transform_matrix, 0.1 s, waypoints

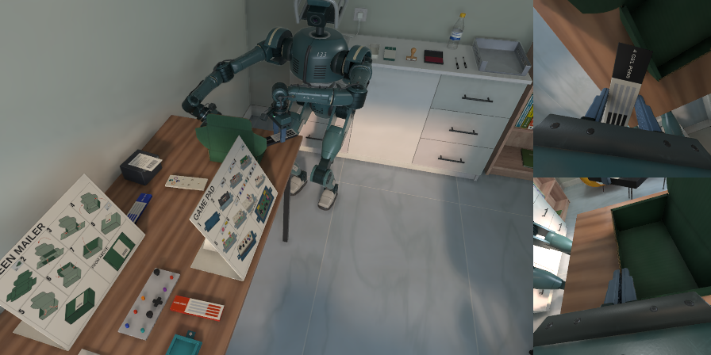R 575 -158 60, -24 74 -64, 95 30 0, 2. L 524 80 108, 0 0 -100, -48 -88 0, 46. Base. Camera 1617 729 1048, -61 -40 -68, -54 84 -1
right matrix: -0.193 0.952 -0.236 0.575 0.605 0.305 0.735 -0.158 0.772 -0.001 -0.635 0.060; gripper: 0.002
left matrix: 0.877 -0.480 0.000 0.524 -0.480 -0.877 0.003 0.080 -0.001 -0.003 -1.000 0.108; gripper: 0.046
base: 0.000 0.000 0.000

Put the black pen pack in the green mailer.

right matrix: -0.194 0.951 -0.241 0.574 0.606 0.309 0.733 -0.124 0.772 -0.003 -0.636 0.060; gripper: 0.000
left matrix: 0.802 -0.597 -0.007 0.516 -0.597 -0.802 -0.001 0.075 -0.005 0.005 -1.000 0.113; gripper: 0.044
